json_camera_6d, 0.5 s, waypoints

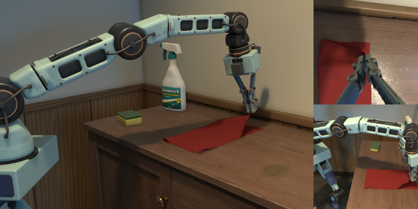R 308 6 1381, 26 91 32, 82 -3 -57, 2. Camera 429, -5 -97 -24
{"arm": {"position": [0.308, 0.006, 1.381], "rotation": [0.512, -0.410, 0.755, 0.818, -0.034, -0.574], "gripper": 0.002}}

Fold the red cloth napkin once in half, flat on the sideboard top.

{"arm": {"position": [0.340, 0.056, 1.393], "rotation": [0.592, -0.464, 0.659, 0.739, -0.014, -0.674], "gripper": 0.005}}
